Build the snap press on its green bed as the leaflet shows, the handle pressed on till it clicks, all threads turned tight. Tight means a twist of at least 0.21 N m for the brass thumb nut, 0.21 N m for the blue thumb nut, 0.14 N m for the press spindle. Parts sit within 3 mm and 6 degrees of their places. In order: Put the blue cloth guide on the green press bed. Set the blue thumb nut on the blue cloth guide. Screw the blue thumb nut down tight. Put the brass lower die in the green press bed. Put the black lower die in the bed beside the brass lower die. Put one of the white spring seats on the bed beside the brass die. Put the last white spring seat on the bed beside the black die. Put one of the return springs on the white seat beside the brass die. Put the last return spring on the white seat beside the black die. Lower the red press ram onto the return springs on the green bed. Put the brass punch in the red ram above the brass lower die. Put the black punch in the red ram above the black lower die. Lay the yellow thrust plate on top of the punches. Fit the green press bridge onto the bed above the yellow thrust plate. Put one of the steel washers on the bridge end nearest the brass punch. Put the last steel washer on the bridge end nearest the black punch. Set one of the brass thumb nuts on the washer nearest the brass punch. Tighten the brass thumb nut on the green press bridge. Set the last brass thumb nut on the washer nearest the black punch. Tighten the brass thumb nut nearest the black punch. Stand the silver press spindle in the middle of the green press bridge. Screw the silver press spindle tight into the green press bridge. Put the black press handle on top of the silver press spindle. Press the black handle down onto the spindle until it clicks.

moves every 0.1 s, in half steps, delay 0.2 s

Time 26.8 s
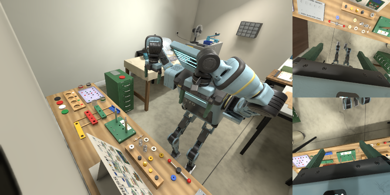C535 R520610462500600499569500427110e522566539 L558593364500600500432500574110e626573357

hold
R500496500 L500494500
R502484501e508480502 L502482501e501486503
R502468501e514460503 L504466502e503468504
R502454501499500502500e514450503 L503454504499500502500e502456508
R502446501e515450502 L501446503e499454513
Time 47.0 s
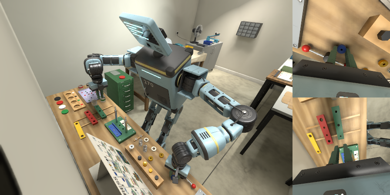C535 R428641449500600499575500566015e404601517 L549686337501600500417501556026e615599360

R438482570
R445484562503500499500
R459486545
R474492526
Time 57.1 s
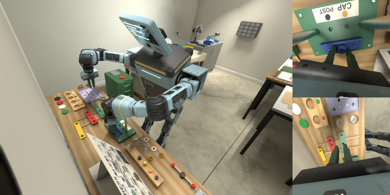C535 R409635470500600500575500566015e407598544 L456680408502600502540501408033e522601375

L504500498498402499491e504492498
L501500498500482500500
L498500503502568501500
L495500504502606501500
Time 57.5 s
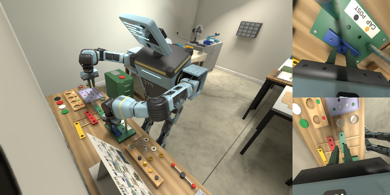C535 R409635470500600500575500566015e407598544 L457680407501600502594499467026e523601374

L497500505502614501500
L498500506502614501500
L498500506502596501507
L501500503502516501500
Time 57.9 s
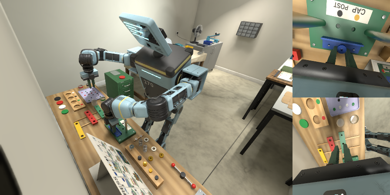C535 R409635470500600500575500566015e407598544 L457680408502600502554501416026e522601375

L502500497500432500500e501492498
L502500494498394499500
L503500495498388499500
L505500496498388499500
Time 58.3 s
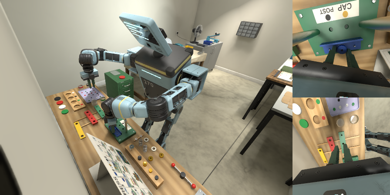C535 R409635470500600500575500566015e407598544 L457680408502600502541501409033e522601375

L505500496498396499500
L504500498500434500500
hold
hold
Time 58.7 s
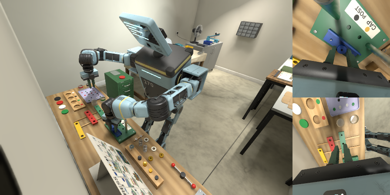C535 R409635470500600500575500566015e407598544 L457680407501600502595499468033e523601374

hold
L496500502500548500492
L495500504500596500500
L495500504502612501500
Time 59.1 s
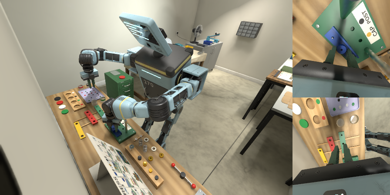C535 R409635470500600500575500566015e407598544 L458680407501600502598500478033e523601374

L495500504502612501500e495498504
L495500504502612501500
L497500505502596501507
L497500501502518501500
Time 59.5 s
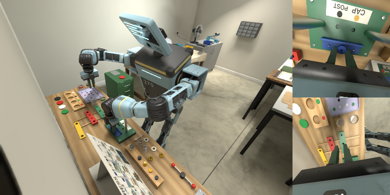C535 R409635470500600500575500566015e407598544 L457680408502600502554501416026e522601375

L501500496500432500500
L503500495498394499500
L505500496498388499500
L505500496498388499500e502490497
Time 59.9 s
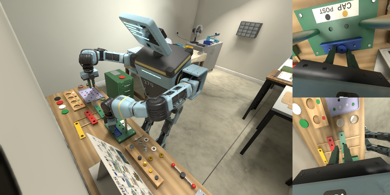C535 R409635470500600500575500566015e407598544 L456680408502600502541501409033e522602375

L505500496498402499492
L500500500500482500500
L496500502500568500500
L495500504502606501500
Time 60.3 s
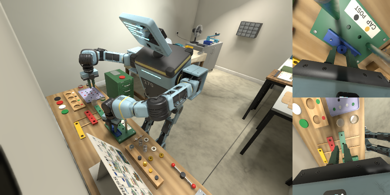C535 R409635470500600500575500566015e407598544 L457680407501600502594500467027e523600374

L497500505502612501500
L497500505502612501500
L497500505502598501507
L499500502502518501500
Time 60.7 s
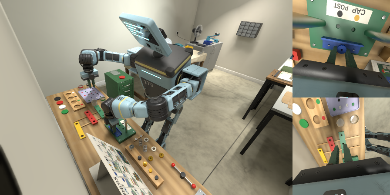C535 R409635470500600500575500566015e407598544 L457680408502600502554501416026e522601375

L501500498500432500500e504492498
L503502495498394499500
L503500495498388499500
L505502496498388499500
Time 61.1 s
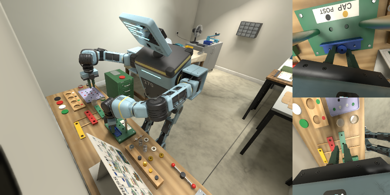C535 R409635470500600500575500566015e407598544 L457680408502600502541501409033e522601375

L505500496498402499491
L501500498500482500500
L496500502500568500500
L495500504502606501500
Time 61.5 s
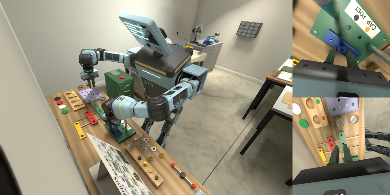C535 R409635470500600500575500566015e407598544 L457680407501600502594499467027e523601374

L495500504502614501497e495498504
L497500505502614501500
L497500505503596502506
L499500502502518501500
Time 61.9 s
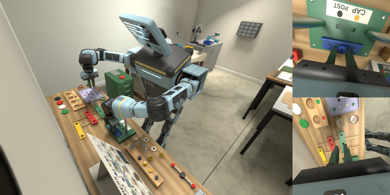C535 R409635470500600500575500566015e407598544 L457680408502600502553501416027e522601375

L501500496500432500500
L503500495498394499500
L505500496498388499500
L505500496498388499500e501490498
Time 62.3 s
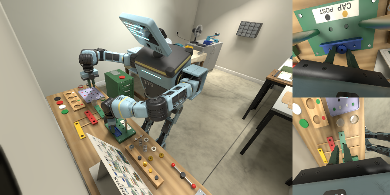C535 R409635470500600500575500566015e407598544 L456680408502600502540501409033e522602375

L504500498498402499492
L500500500498482499500
L496502502500568500500
L495502504502606501500
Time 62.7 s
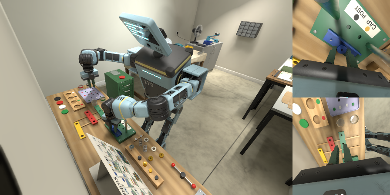C535 R409634470500600500575500566015e407598544 L457680407501600502594500466028e523600374

L497502505502612501496
L498502506502612501500
L498502506503598502510
L501500503502518501506
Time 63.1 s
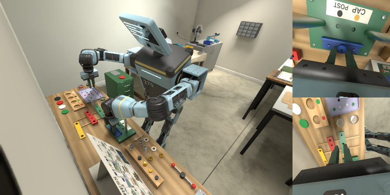C535 R409635470500600500575500566015e407598544 L457680408502600502554500416027e522601375

L501500498500432500500
L502500494498394499500e501492498
L503500495498388499500
L505500496498388499500
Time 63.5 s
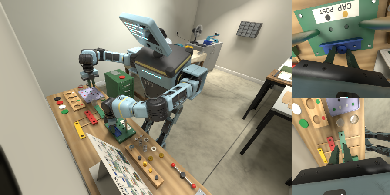C535 R409635470500600500575500566015e407598544 L457680408501600502540501409033e522602375

L505500496498402499491
L501500498500482500500
L496500502502568501500
L495500504502606501500
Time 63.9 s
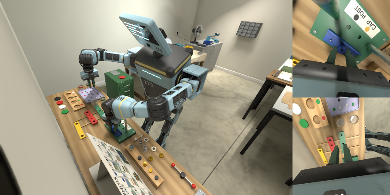C535 R409635470500600500575500566015e407598544 L457680407502600502594499466027e523601374

L495500504502612501500e495498504
L497500505503612502500
L497500505503598502506
L499500502502518501500
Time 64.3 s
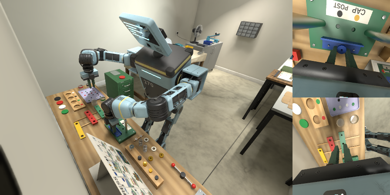C535 R409635470500600500575500566015e407598544 L457680408502600502554500416027e522601375

L502500497498432499500
L503500495498394499500
L503500495498388499500
L505500496498388499500e504492498
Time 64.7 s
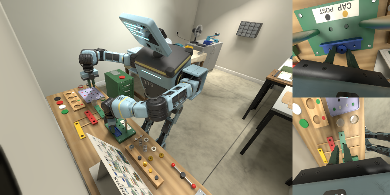C535 R409635470500600500575500566015e407598544 L457680408502600502541501409033e522602375

L504500498498396499500
L503500499498434499500
hold
hold
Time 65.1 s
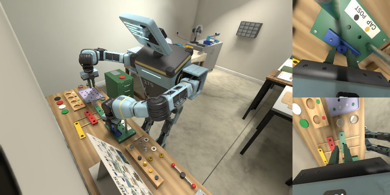C535 R409634470500600500575500566015e407597544 L457680407501600502595500468033e523600374

L500500500500500500500
hold
L498500499500508500492
L497500501502548501500
L496500502502590501500
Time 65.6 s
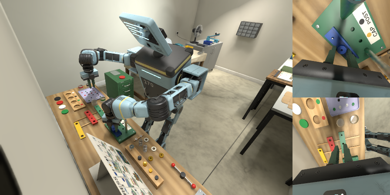C535 R409635470500600500575500566015e407598544 L458680407502600502598499478033e523601374

L495500504502610501497
L495500504502612501500
L497500505503612502496
L497500505503598502510e496498502
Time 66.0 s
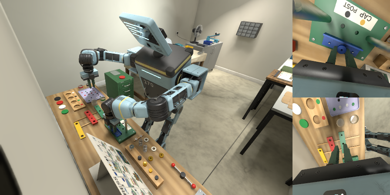C535 R409635470500600500575500566015e407598544 L457680408502600502570500429026e522602375

L499500502502518501508
L502500497500432500500
L503500495498394499500
L503500495498388499500
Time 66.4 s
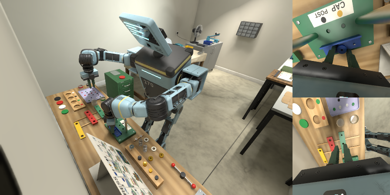C535 R409635470500600500575500566015e407598544 L456680409502600502523501403035e522601375

L503500495498388499500
L504500498498402499491
L502500501500482500500
L496500502502568501500e495496504
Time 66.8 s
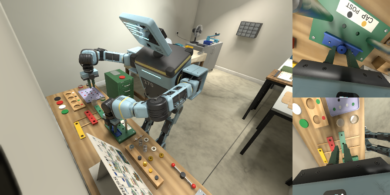C535 R409635470500600500575500566015e407598544 L457680407502600502587500451033e523601374

L495500504502606501500
L495500504502612501500
L497500505502614501500
L497500505502598501507
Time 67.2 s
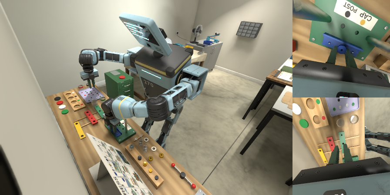C535 R409635470500600500575500566015e407598544 L457680408502600502570500429026e522601375

L499500502502516501500
L502500497500432500500
L503500495498394499500
L503500495498388499500e502490497
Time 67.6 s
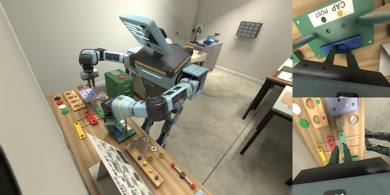C535 R409635470500600500575500566015e407598544 L456680409502600502523502403033e522602375

L505500496498388499500
L505500496498402499492
L501500498500482500500
L496500502500568500500
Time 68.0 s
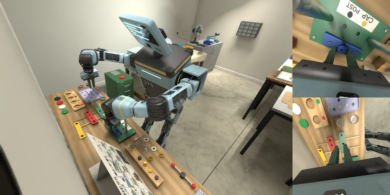C535 R409635470500600500575500566015e407598544 L457680408501600502587500451033e522601374

L495500504502606501500
L497500505502612501500
L497500505502612501497
L498500506502598501506
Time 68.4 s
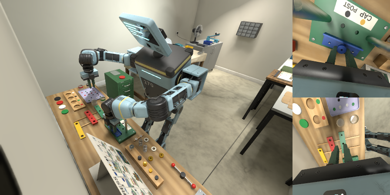C535 R409635470500600500575500566015e407598544 L457680408502600502570500429027e522601374

L499500502502518501500e500496500
L502500497500432500500
L503500495498394499500
L503500495498388499500
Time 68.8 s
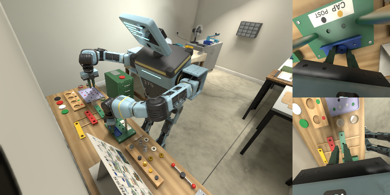C535 R409635470500600500575500566015e407598544 L456680409502600502523502403033e522602375

L503500495498388499500
L504500498498404499492
L502500501500482500500
L496500502502568501500e498496503
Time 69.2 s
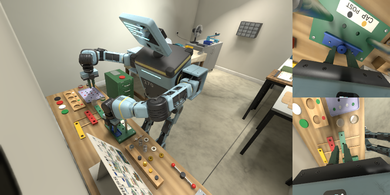C535 R409635470500600500575500566015e407598544 L457680407501600502587500451033e523601374

L495500504502606501500
L497500505502612501496
L497500505502612501500
L498500506503598502510
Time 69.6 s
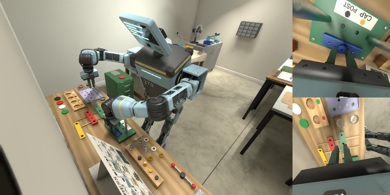C535 R409634470500600500575500566015e407598544 L457680408502600502570500429027e522601375

L499500502502518501506
L501500498500432500500
L503500495498394499500
L503500495498388499500e502492497
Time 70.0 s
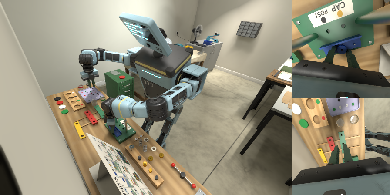C535 R409635470500600500575500566015e407598544 L456680409502600502523501403036e522602375

L505500496498388499500
L504500498498402499491
L501500498500482500500
L497500501502568501500
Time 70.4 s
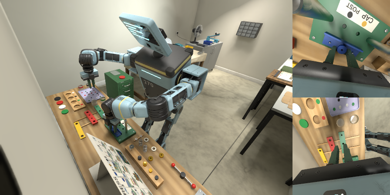C535 R409635470500600500575500566015e407598544 L457680408501600502587500451033e522601374

L496500502502606501500
L495500504502612501500
L497500505503612502500e498498503
L497500505503598502506
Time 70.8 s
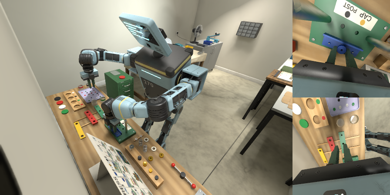C535 R409635470500600500575500566015e407598544 L457680408502600502570500429027e522602374

L499500502500518500500
L499500497500432500500
L502500494498394499500
L503500495498388499500
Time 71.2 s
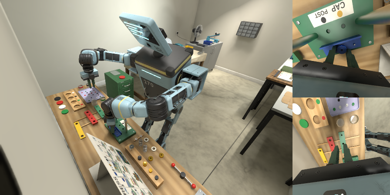C535 R409635470500600500575500566015e407598544 L457680409502600502523501403033e522602375

R500500500 L505500496498388499500
L505500496498394499500
L503500499498434499500e501492498
L502500501
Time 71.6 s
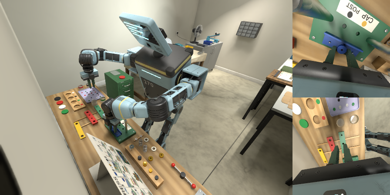C535 R409635470500600500575500566015e407598544 L457680407502600502587500451033e523602374

L502500501500498500500
hold
L500500500500508500491
L497500501500548500500
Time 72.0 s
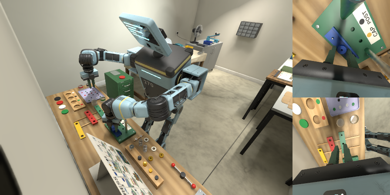C535 R409635470500600500575500566015e407598544 L458680407501600502598499478033e523601374

L494500501502590501500
L495500504502610501500
L497500505502612501500
L497500505503612502500
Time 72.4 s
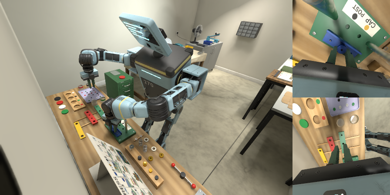C535 R409635470500600500575500566015e407598544 L457680407502600502584500446026e523601374

L498500506503598502507
L499500502502518501500e499494502
L502500497498432499500
L502500494498394499500
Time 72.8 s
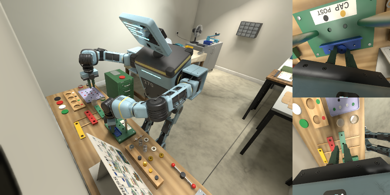C535 R409635470500600500575500566015e407598544 L456680409502600502518502402031e522602375

L503502495498388499500
L505500496498386499500
L504500498498402499492
L500500500500482500500
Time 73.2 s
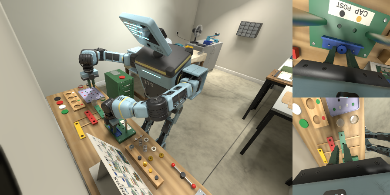C535 R409635470500600500575500566015e407598544 L457680408502600502575500433033e522601374

L496500502502568501500
L495500504502606501500
L495500504502614501500
L497500505502614501500e495496504
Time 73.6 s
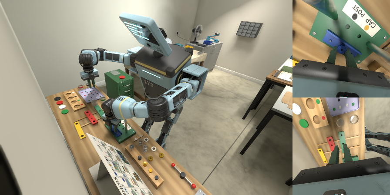C535 R409635470500600500575500566015e407598544 L457680408501600502584500446027e523602374

L497500505502596501506
L499500502502516501500
L501500498499432502500
L503500495498396499500
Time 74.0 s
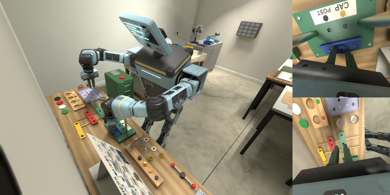C535 R409635470500600500575500566015e407598544 L456680408502600502518501402028e522602375

L503500495498388499500
L505500496498386499500
L505500496498402499492
L501500498500482500500e500494500
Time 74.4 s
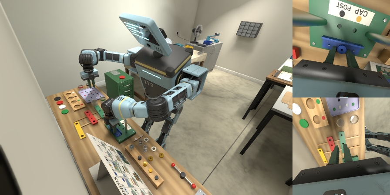C535 R409635470500600500575500566015e407598544 L457680408502600502575500433033e522602374

L496500502502568501500
L495500504502606501500
L495500504502614501496
L497500505502614501500
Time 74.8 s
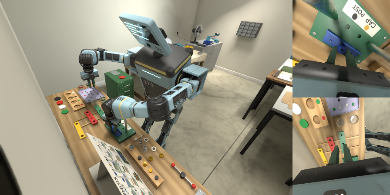C535 R409635470500600500575500566015e407598544 L457680408501600502584500446027e523601374

L497500505503596502510
L499500502502516501506
L501500498500432500500e502494497
L503500495498394499500
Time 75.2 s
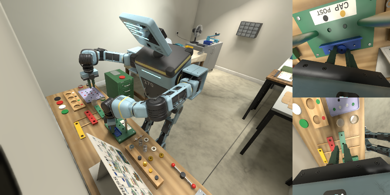C535 R409635470500600500575500566015e407598544 L456680408502600502518501402028e522602375

L503500495498388499500
L505500496498388499500
L505502496498402499491
L501500498500482500500
